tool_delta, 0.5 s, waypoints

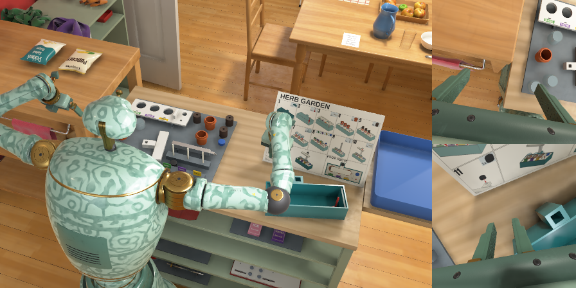R 255 1263 1170, 8 99 14, 89 0 -47, 28. L -567 1165 1315, 14 90 42, 95 0 -31, 110. Base. Camera 1391, 1 72 70, 100 -2 0

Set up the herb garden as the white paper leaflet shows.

R535308516502500493500 L500500500 B500500500
